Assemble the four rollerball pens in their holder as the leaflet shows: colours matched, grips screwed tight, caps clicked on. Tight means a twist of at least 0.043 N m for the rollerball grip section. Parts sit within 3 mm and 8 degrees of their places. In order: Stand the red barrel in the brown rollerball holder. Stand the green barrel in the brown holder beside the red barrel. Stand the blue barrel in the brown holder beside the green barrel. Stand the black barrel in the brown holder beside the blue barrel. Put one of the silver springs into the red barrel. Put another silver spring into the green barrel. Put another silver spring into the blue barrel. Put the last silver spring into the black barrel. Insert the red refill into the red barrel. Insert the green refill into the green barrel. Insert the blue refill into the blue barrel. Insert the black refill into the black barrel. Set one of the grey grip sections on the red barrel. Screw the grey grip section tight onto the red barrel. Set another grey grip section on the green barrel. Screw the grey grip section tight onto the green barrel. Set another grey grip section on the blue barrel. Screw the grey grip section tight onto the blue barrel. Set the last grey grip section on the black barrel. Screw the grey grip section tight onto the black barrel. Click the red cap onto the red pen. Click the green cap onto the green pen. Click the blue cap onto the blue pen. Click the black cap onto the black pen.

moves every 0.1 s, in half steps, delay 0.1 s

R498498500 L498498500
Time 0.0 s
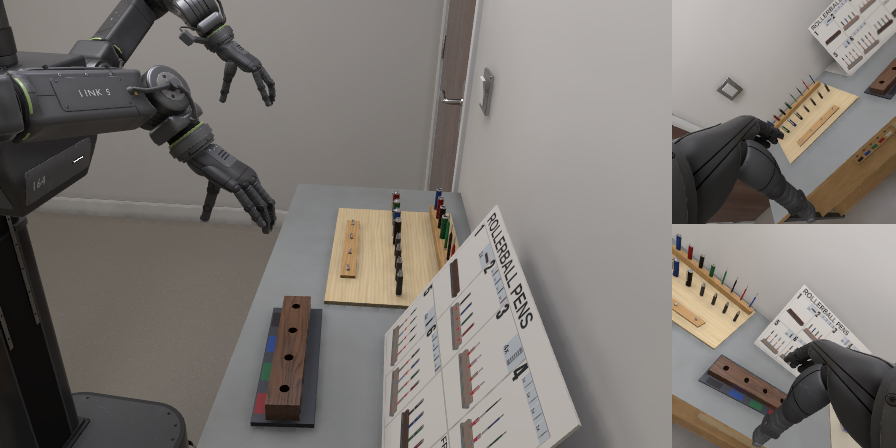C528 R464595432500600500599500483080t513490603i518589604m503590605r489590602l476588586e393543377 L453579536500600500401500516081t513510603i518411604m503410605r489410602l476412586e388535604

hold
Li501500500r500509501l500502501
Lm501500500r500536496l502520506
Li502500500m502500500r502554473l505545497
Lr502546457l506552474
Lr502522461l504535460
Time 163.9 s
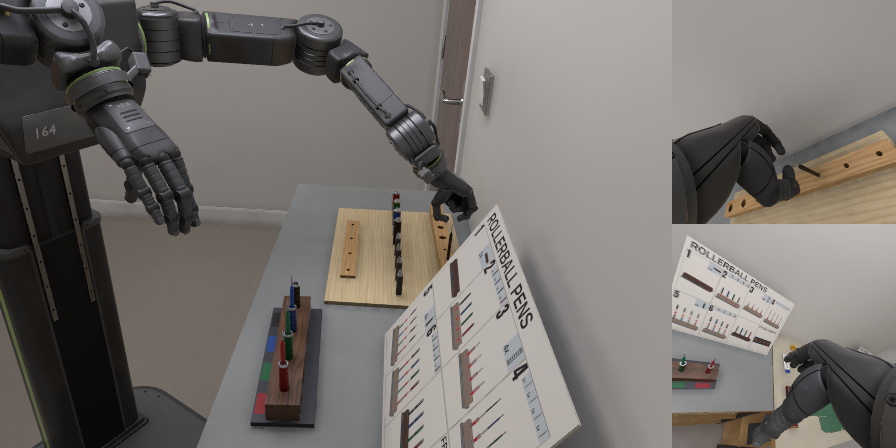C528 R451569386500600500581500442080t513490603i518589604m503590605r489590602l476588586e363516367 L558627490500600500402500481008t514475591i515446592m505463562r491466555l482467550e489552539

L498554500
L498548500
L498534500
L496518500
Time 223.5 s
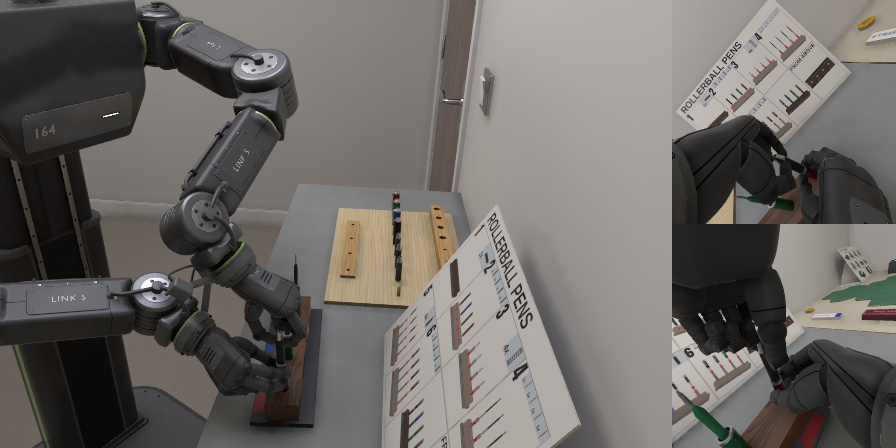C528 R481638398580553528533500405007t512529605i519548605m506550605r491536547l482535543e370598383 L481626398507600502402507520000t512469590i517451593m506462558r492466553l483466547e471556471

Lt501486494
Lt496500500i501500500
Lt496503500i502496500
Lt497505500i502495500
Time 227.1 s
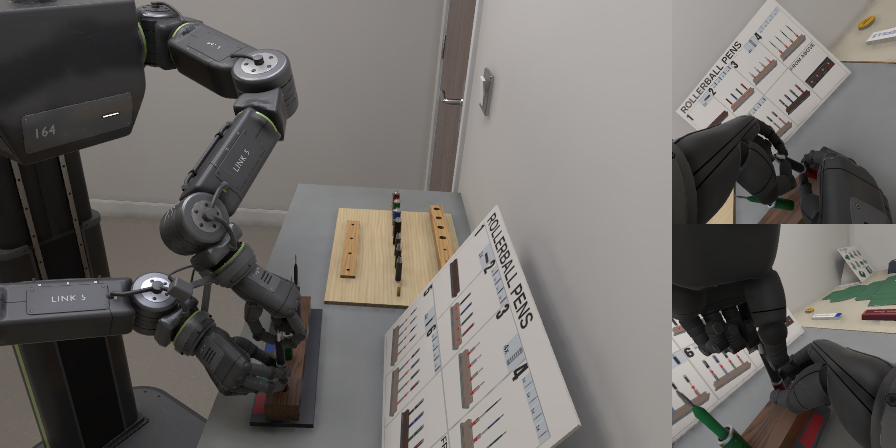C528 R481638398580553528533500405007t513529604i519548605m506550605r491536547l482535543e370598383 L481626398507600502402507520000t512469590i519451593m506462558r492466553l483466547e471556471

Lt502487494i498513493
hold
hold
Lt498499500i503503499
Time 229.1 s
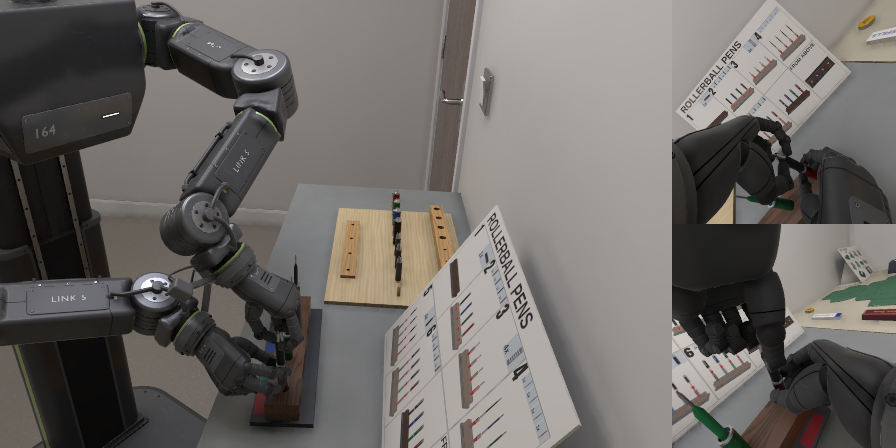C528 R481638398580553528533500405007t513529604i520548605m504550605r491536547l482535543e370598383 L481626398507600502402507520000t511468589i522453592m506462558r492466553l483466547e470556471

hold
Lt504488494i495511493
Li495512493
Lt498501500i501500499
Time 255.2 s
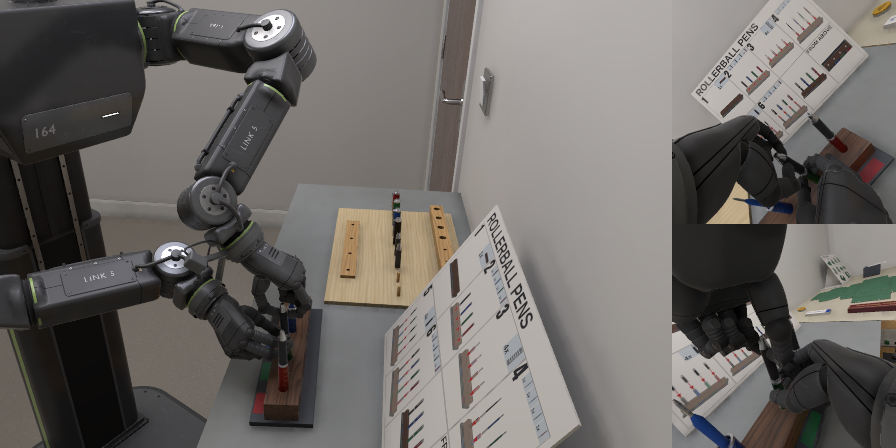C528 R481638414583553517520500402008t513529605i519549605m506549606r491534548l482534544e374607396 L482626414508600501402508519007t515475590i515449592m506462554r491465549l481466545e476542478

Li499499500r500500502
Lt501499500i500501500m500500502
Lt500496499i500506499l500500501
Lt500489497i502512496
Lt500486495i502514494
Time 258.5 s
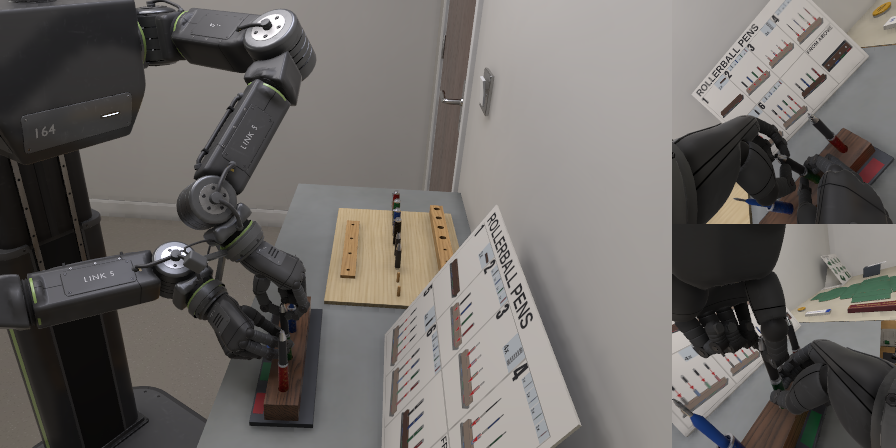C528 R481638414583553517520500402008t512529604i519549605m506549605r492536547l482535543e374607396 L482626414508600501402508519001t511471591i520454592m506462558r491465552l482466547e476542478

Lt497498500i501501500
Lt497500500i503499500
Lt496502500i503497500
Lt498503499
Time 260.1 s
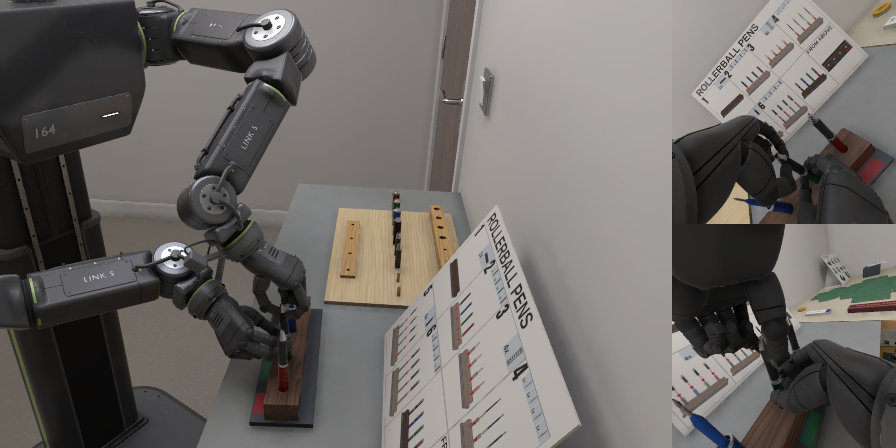C528 R481638414583553517520500402008t512529604i520549605m506549605r492536547l482535543e374607396 L482626414508600501402508519002t512472590i517453592m506462558r491465552l482466547e476542478

hold
Li498512493
hold
Lt503486494i497512493
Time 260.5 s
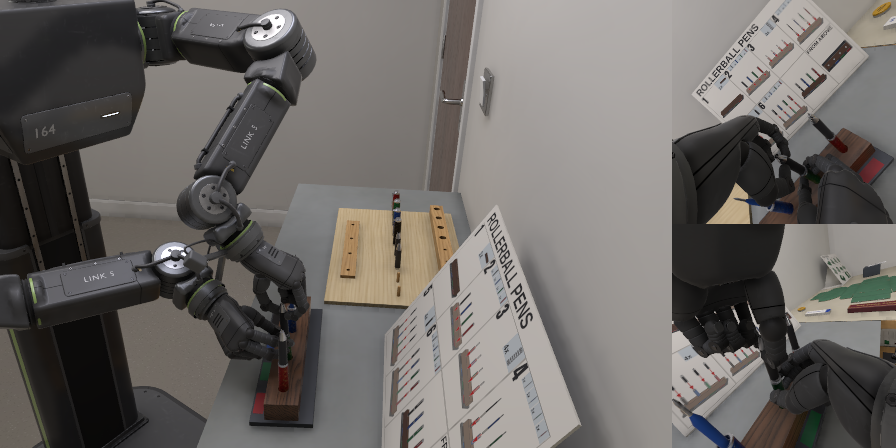C528 R481638414583553517520500402008t513529604i521549605m506549605r492536547l482535543e374607396 L482626414508600501402508519001t510471591i520454592m506462558r491465552l482466547e476542478

Lt497499499i502500499
Lt496501500i504497500
Lt497502500
Lt501503500i500495500
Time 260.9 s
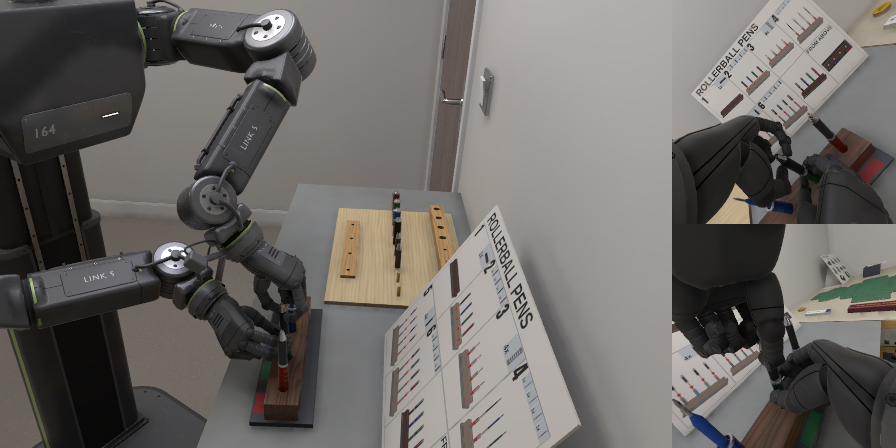C528 R481638414583553517520500402008t513529604i521549605m506549605r492536547l482535543e374607396 L482626414508600501402508519002t506472591i523453592m506462558r491465552l482466547e476542478

Lt505503500i495496500
L498498502t509503500i492496500
Li493499500
Lt505498499i496504499
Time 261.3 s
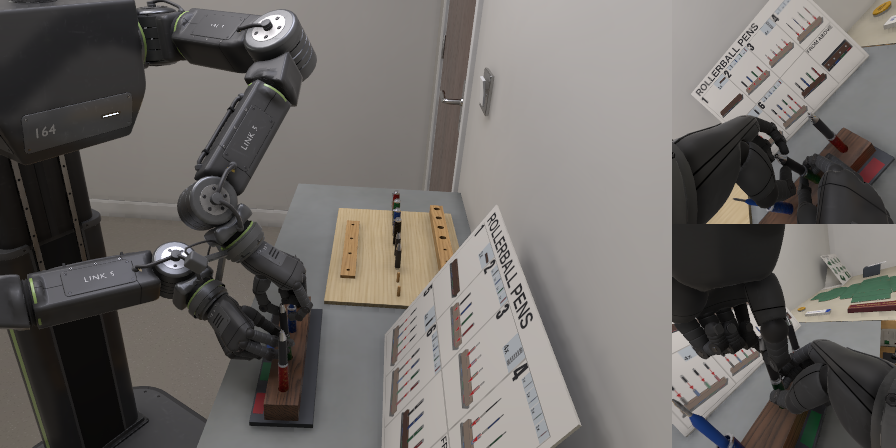C528 R481638414583553517520500402008t513529604i521549605m506549605r492536547l482535543e374607396 L482626414508600501402508519007t514475591i517448592m506462558r491465552l482466547e476542478

Lt502491496i500510496
Lt501486494i502514494
Lt499487495i502512494
hold
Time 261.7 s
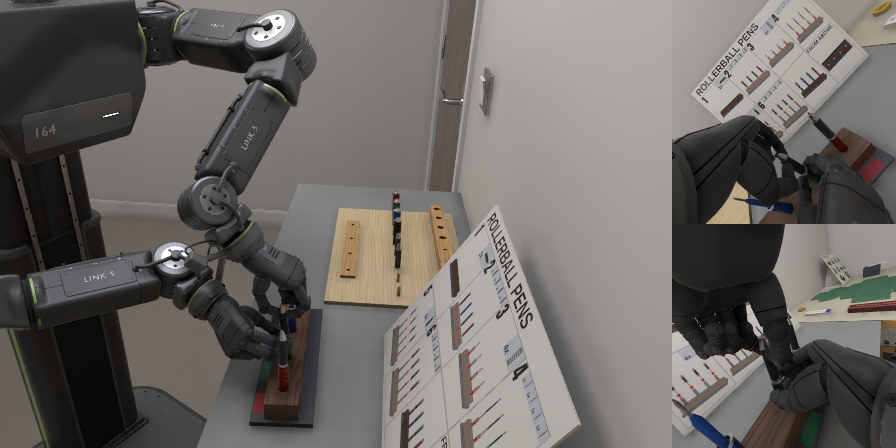C528 R481638414583553517520500402008t513529604i521549605m506549605r492536547l482535543e374607396 L482626414508600501402508519002t514473590i518454591m506462558r491465552l482466547e476542478

Lt500487494
Lt501487494
Lt502486494i500511494
Lt502486494i499512494
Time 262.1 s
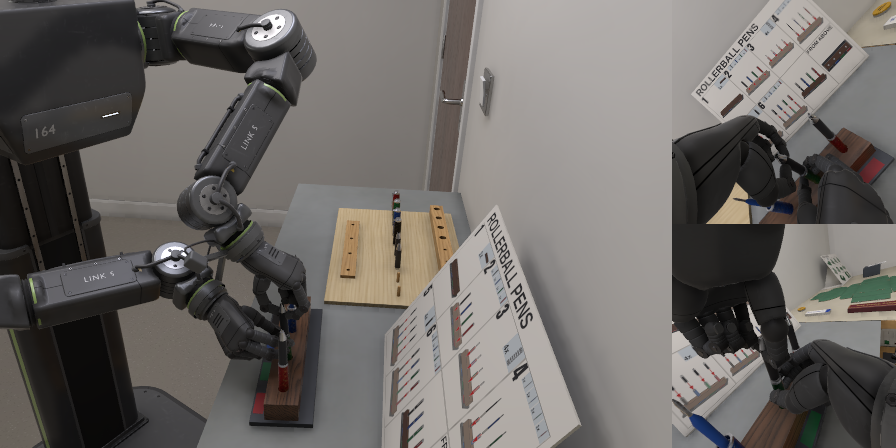C528 R481638414583553517520500402008t513528605i521549605m506549605r492536547l482535543e374607396 L482626414508600501402508519002t511472591i517454592m506462558r491465552l482466547e476542478

hold
Lt503485493
Lt503485493
Lt497498499i502501499
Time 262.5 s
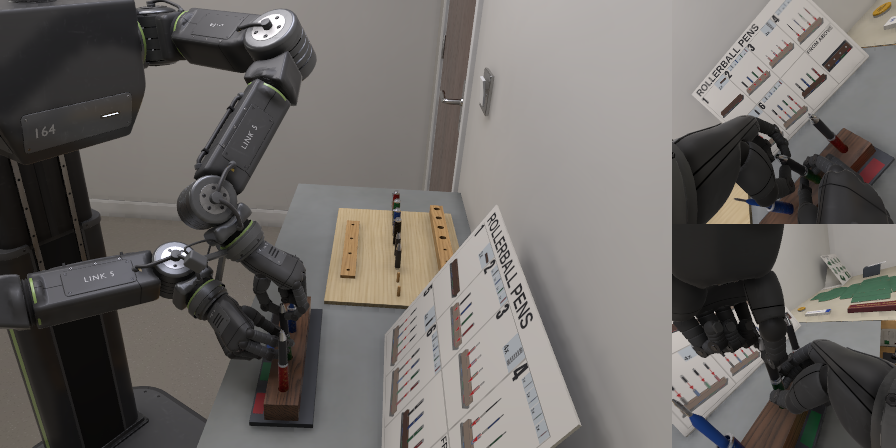C528 R481638414583553517520500402008t513529605i521549605m506549605r492536547l482535543e374607396 L482626414508600501402508519001t511472591i519454593m506462558r491465552l482466547e476542478

Lt496500499i504498499
Lt495501499i504497499
Lt499502499i502496500
Lt504503499i498496500
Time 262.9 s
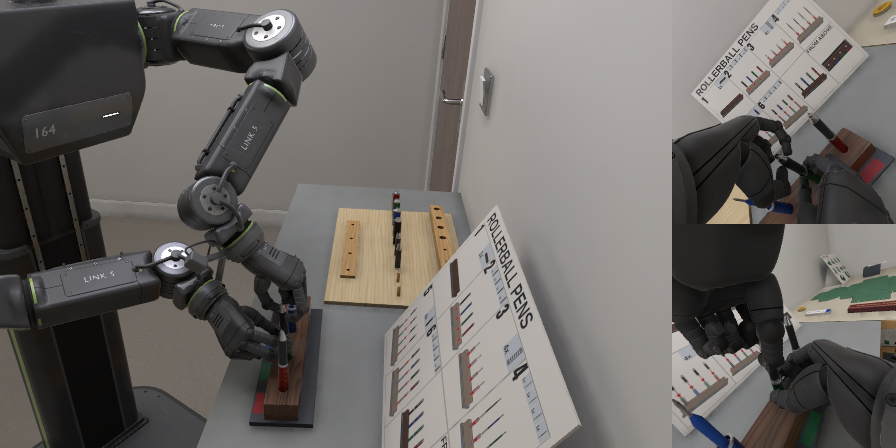C528 R481638414583553517520500402008t513529605i521549605m506549605r492536547l482535543e374607396 L482626414508600501402508519003t506472590i523452592m506462558r491465552l482466547e476542478

Rt502517494i497492497 Lt508503500i493496500
Lt509502500i492497500
Lt506499500i494501500
Lt503494498i499508498
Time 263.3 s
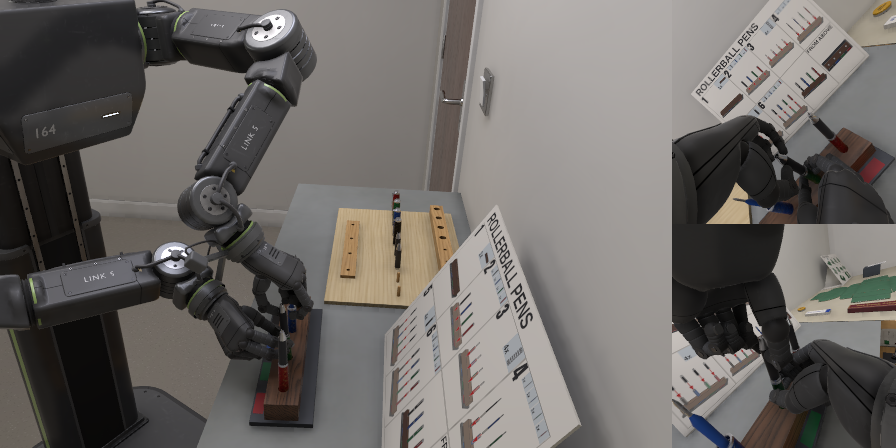C528 R481638414583553517520500402008t513529605i519549605m506549605r492536547l482535543e374607396 L482626414508600501402508519007t515475590i516448592m506462558r491465552l482466547e476542478

Lt501488496i501513495
Lt501486495i502514494
Lt498488495
hold
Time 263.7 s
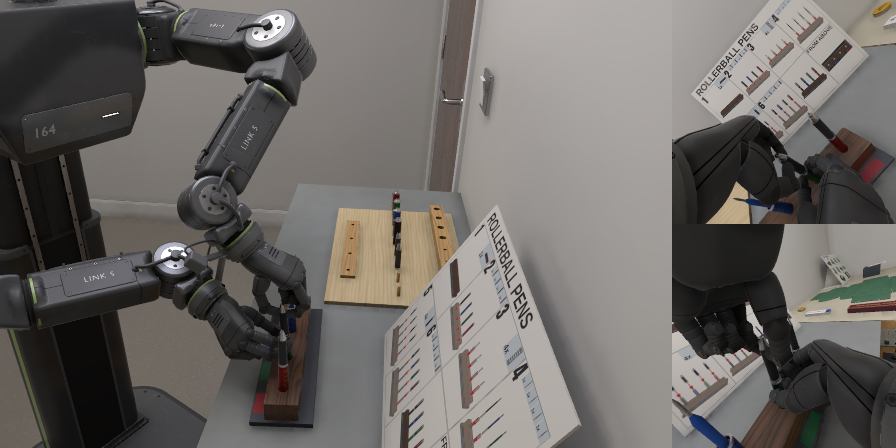C528 R481638414583553517520500402008t514529605i519549605m506549605r492536547l482535543e374607396 L482626414508600501402508519002t515472590i517454592m506462558r491465552l482466547e476542478

Lt499487494
Rt500517494m499491496 Lt501487494i499511493
Lt502486494
Li498512493
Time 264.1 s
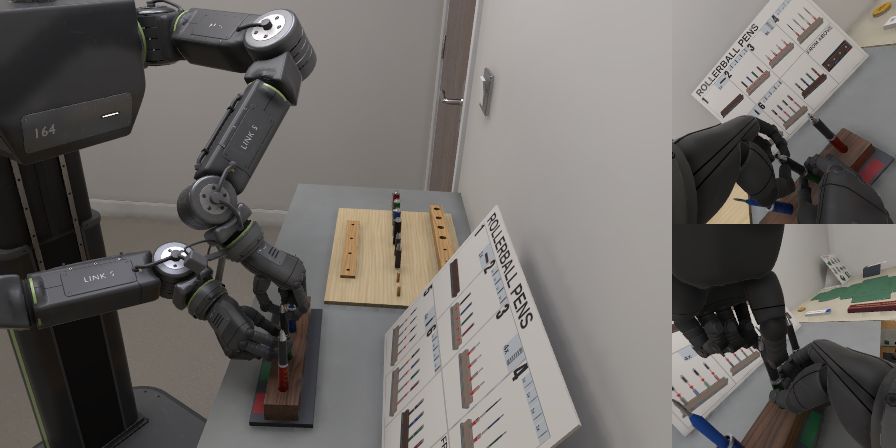C528 R481638414583553517520500402008t513528605i519549605m506549605r492536547l482535543e374607396 L482626414508600501402508519001t511472590i518454592m506462558r491465552l482466547e476542478

Lt503486494
Lt503486494
hold
Lt497500500i503500500
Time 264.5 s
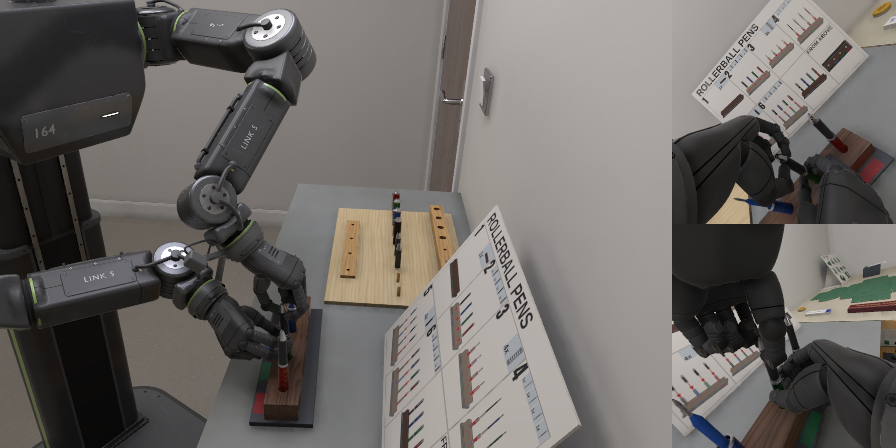C528 R481638414583553517520500402008t513528605i519549605m506549605r492536547l482535543e374607396 L482626414508600501402508519000t510471591i520454592m506462558r491465552l482466547e476542478

Lt495502500i504497500
Lt497502499
Lt501503500i499495500
Lt507503500i495496500
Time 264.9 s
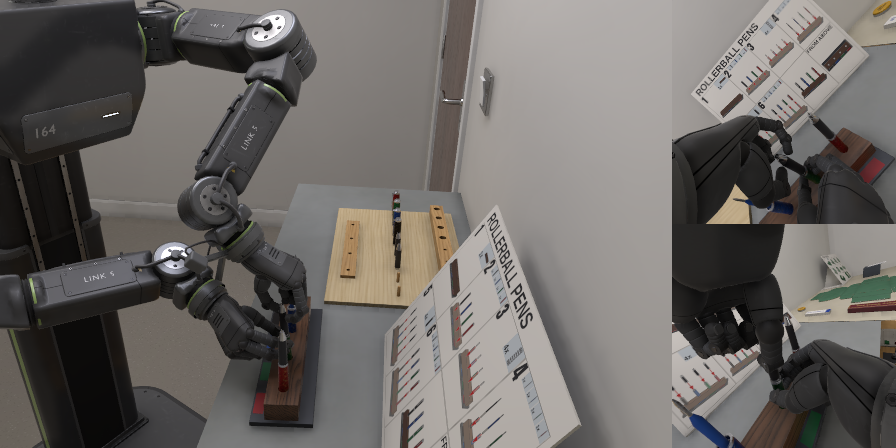C528 R481638414583553517520500402008t513529605i519549605m506549605r492536547l482535543e374607396 L482626414508600501402508519003t507473590i523451592m506462558r491465552l482466547e476542478

Lt509503500i492497500
Rt499517494 Lt508501499i494499499
Lt504496498i497505498
Lt502490497i500511496
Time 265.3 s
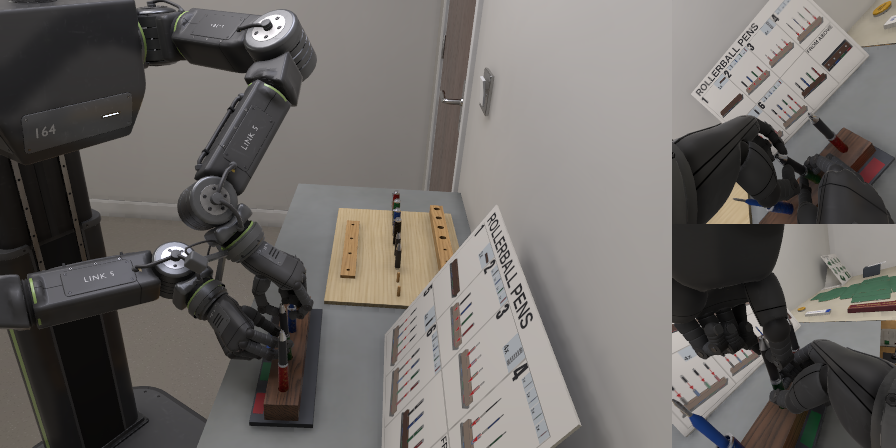C528 R481638414583553517520500402008t513529605i519549605m506549605r492536547l482535543e374607396 L482626414508600501402508519006t516475590i516449592m506462558r491465552l482466547e476542478

Lt501486495i502514494
Lt499487496i502512495
hold
Lt499487495
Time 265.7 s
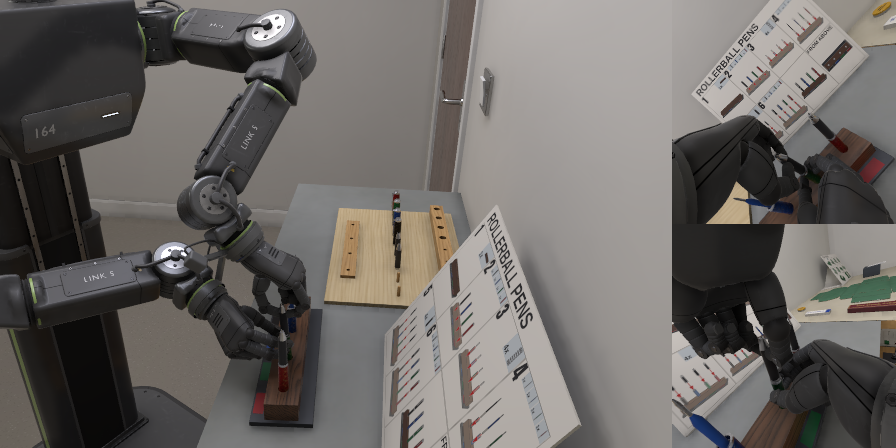C528 R481638414583553517520500402008t513528605i519549605m506549605r492536547l482535543e374607396 L482626414508600501402508519002t514472591i515453592m506462558r491465552l482466547e476542478

Lt500487494i502512493
Lt500486493
hold
Lt501485493i500512493
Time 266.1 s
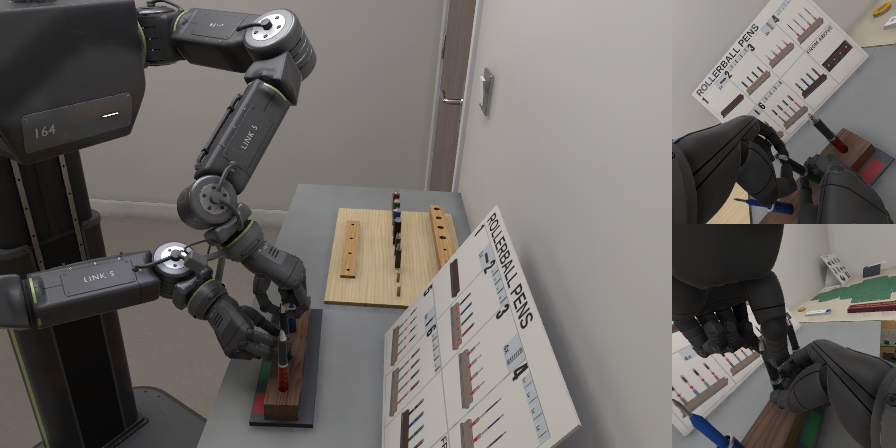C528 R481638414583553517520500402008t513528605i519549605m506549605r492536547l482535543e374607396 L482626414508600501402508519002t512472591i517454592m506462558r491465552l482466547e476542478

hold
hold
Lt497498499i503501499
Lt496501499i504498499
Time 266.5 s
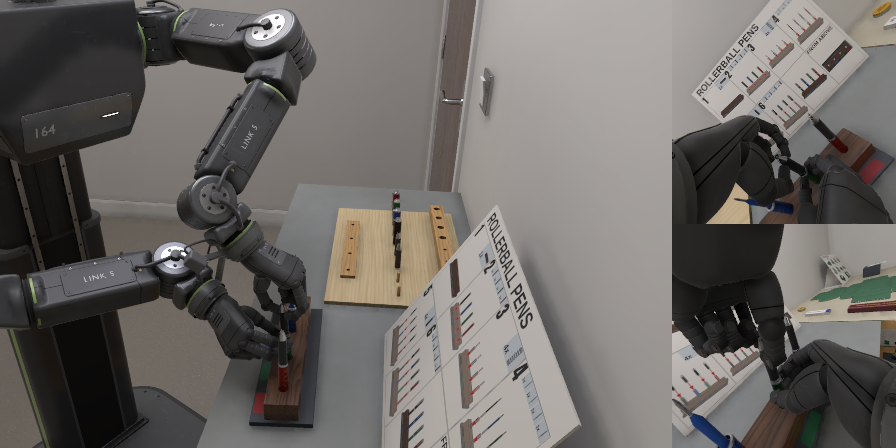C528 R481638414583553517520500402008t512528605i519549605m506549605r492536547l482535543e374607396 L482626414508600501402508519000t509471591i520454592m506462558r491465552l482466547e476542478

Lt496502499i504497499
Lt500502499i501496500
Lt505503500i497496501
Lt509503500i493496500
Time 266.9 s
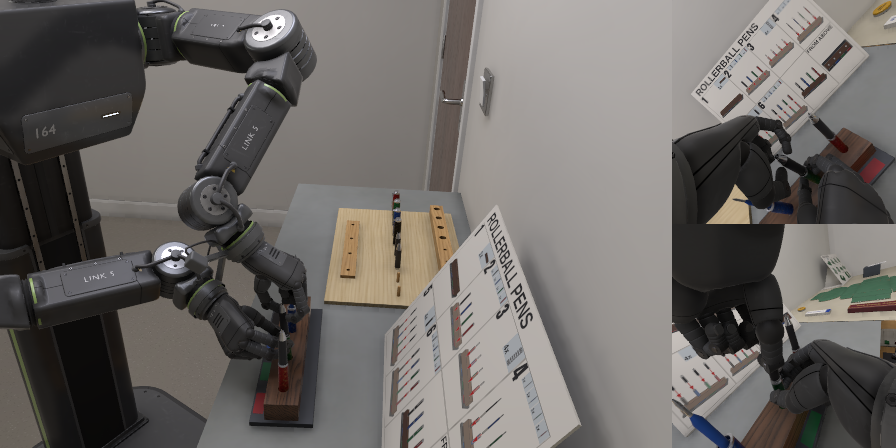C528 R481638414583553517520500402008t513528605i519549605m506549605r492536547l482535543e374607396 L482626414508600501402508519004t508473590i522451592m506462558r491465552l482466547e476542478

Lt509502500i493497500
Lt505498499i495502499
Lt502492498i499509498
Lt501487496i502514495
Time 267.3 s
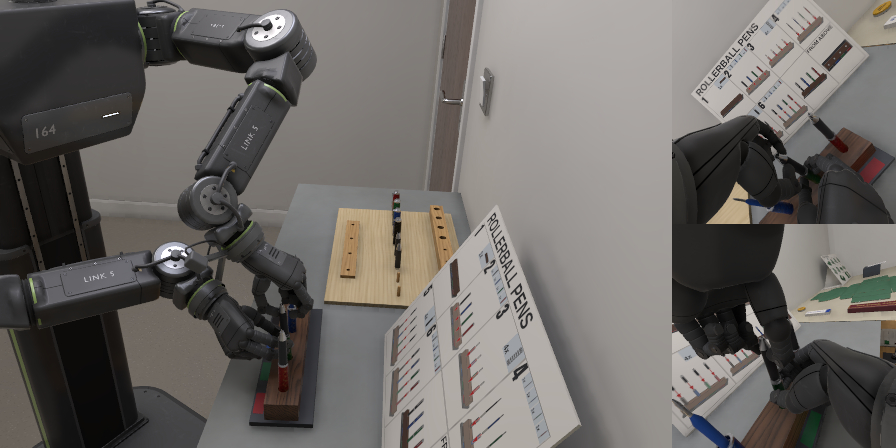C528 R481638414583553517520500402008t513529605i519549605m506549605r492536547l482535543e374607396 L482626414508600501402508519004t515474590i515451591m506462558r491465552l482466547e476542478

Lt499487495i503513494
Li501511494
hold
Lt500487494i502512493
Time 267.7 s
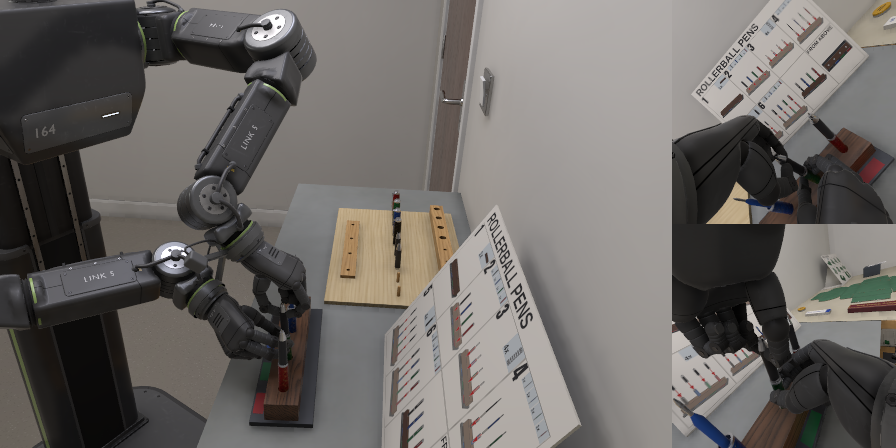C528 R481638414583553517520500402008t513528605i519549605m506549605r492536547l482535543e374607396 L482626414508600501402508519002t514472590i516453592m506462558r491465552l482466547e476542478

hold
Lt500486494
Li499512493
Lt502486494
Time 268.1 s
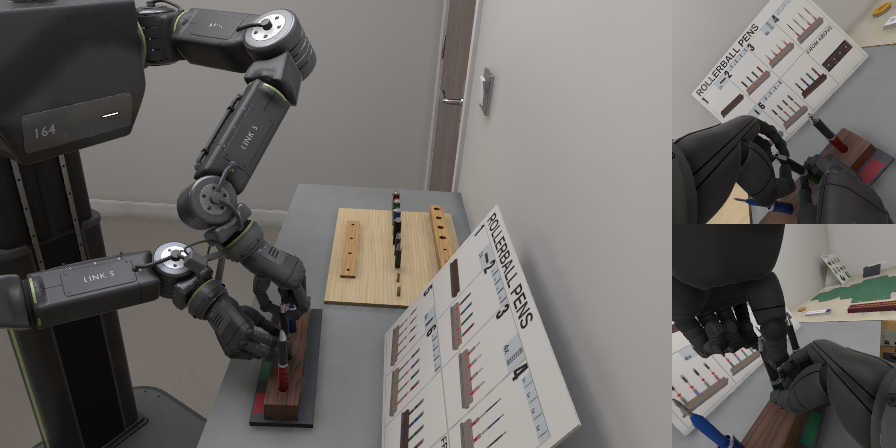C528 R481638414583553517520500402008t512528605i519549605m506549605r492536547l482535543e374607396 L482626414508600501402508519001t511471590i519454592m506462558r491465552l482466547e476542478

Lt503486494
Lt498498500i501501500
Lt497500500i502499500
Lt496502500i503497500
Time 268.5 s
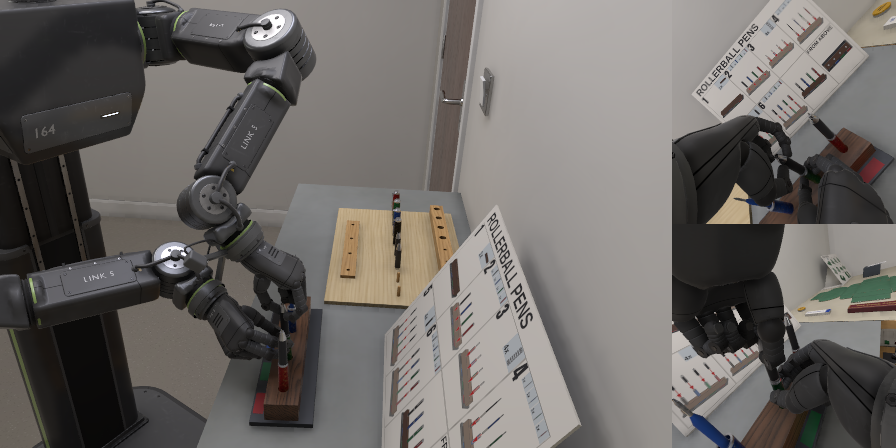C528 R481638414583553517520500402008t512528605i519549605m506549605r492536547l482535543e374607396 L482626414508600501402508519000t508471591i522455592m506462558r491465552l482466547e476542478

Lt499503499i502496499
Lt503503499i498495500
Lt508503499i494496500
Lt509502500i492497500
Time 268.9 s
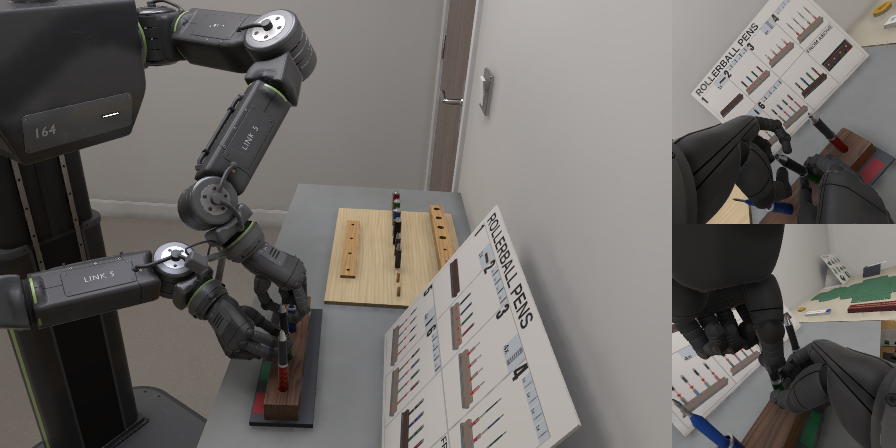C528 R481638414583553517520500402008t512528605i519549605m506549605r492536547l482535543e374607396 L482626414508600501402508519005t509474590i521449592m506462558r491465552l482466547e476542478

Lt507500500i494500500
Lt504495499i498506498
Lt502489497i501512496
Lt501486495i502514494
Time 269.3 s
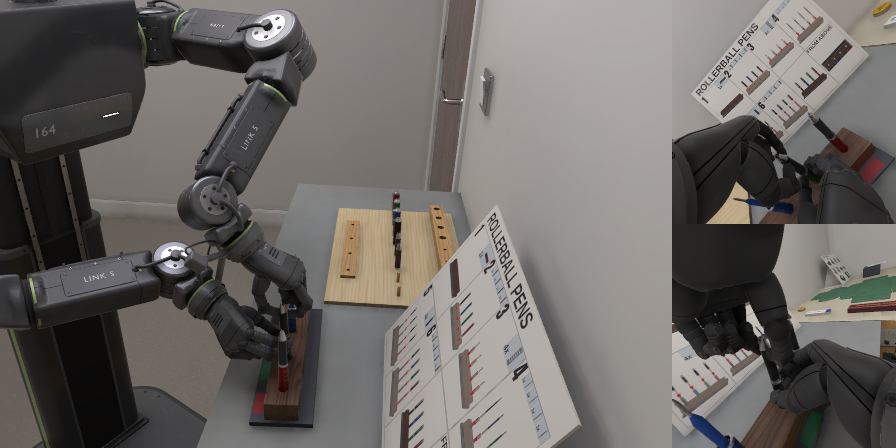C528 R481638414583553517520500402008t512529605i519549605m506549605r492536547l482535543e374607396 L482626414508600501402508519003t516473590i516453591m506462558r491465552l482466547e476542478

Lt498488495
Lt498487494
Li501511494
Li501512493
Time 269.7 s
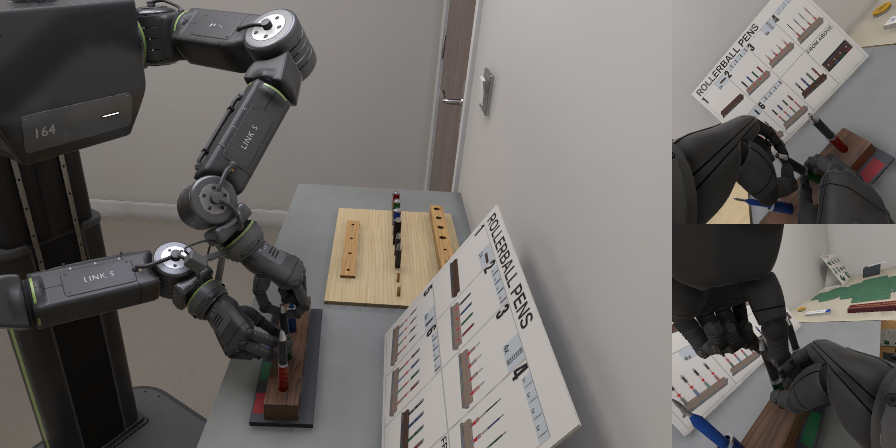C528 R481638414583553517520500402008t512528605i519549605m506549605r492536547l482535543e374607396 L482626414508600501402508519002t513472591i517453592m506462558r491465552l482466547e476542478

Lt501486493
Li500512493
hold
Lt501485494
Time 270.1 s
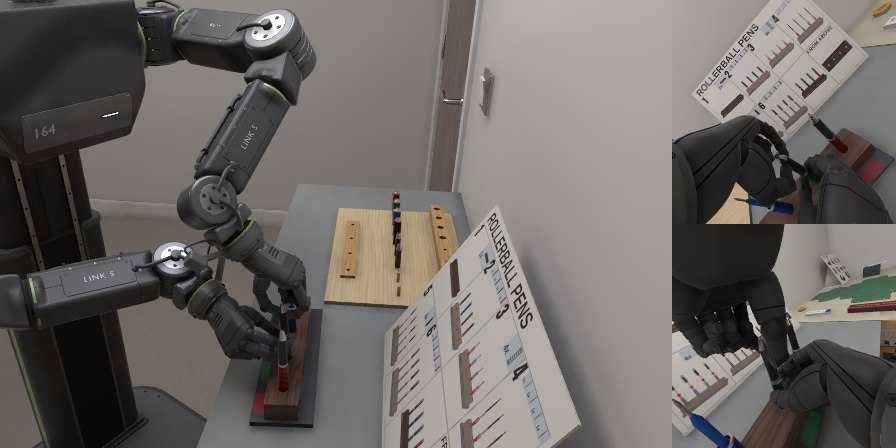C528 R481638414583553517520500402008t512528605i519549605m506549605r492536547l482535543e374607396 L482626414508600501402508519001t511472591i520454592m506462558r491465552l482466547e476542478

Li496512493
Lt498499500i502500500
Lt497502500i503497500
hold
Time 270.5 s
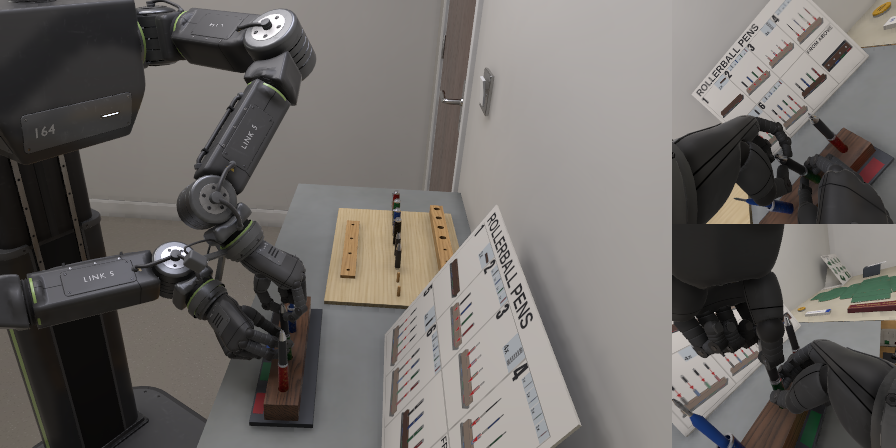C528 R481638414583553517520500402008t512528605i519549605m506549605r492536547l482535543e374607396 L482626414508600501402508519000t508471591i522455592m506462558r491465552l482466547e476542478

Lt501503499i500495500
Lt505503499i495496500
Lt508503500i492496500
Lt508502500i493499500
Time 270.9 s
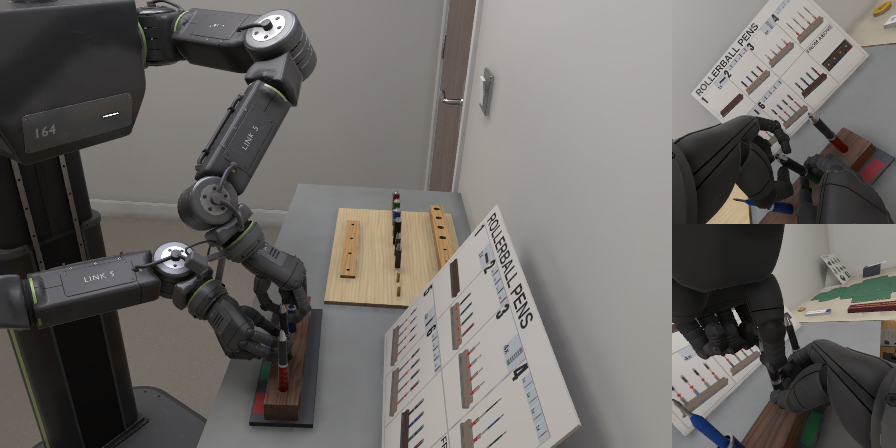C528 R481638414583553517520500402008t512529605i519549605m506549605r492536547l482535543e374607396 L482626414508600501402508519006t511474590i519449592m506462558r491465552l482466547e476542478

Lt505498499i496503499
Lt503491497i500510497
Lt501486495i502514494
Lt498487495i502512494
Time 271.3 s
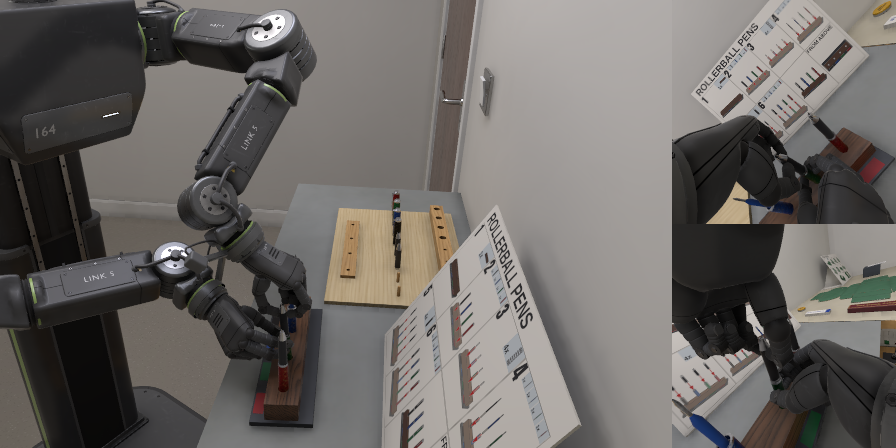C528 R481638414583553517520500402008t512528605i519549605m506549605r492536547l482535543e374607396 L482626414508600501402508519002t516473590i516453591m506462558r491465552l482466547e476542478

Li502511494
Lt499487495
Lt500487494i501512493
hold
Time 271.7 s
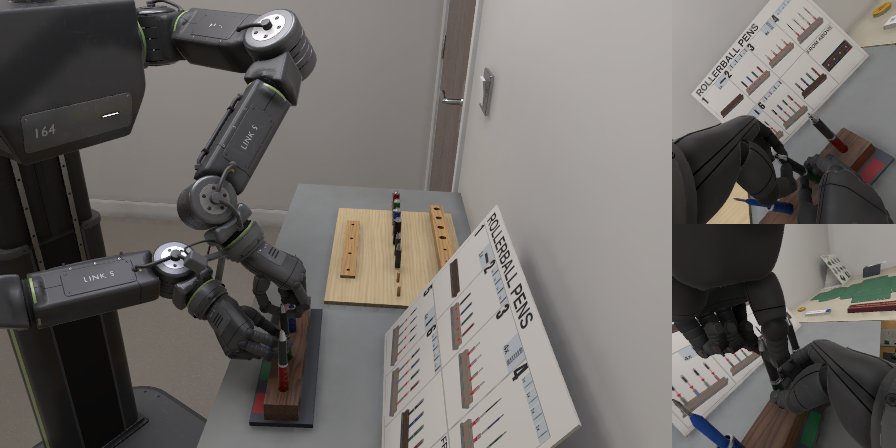C528 R481638414583553517520500402008t512528605i519549605m506549605r492536547l482535543e374607396 L482626414508600501402508519002t513472591i516453592m506462558r491465552l482466547e476542478

Lt501486493i501512493
hold
Lt503486494i498512493
Li497512493
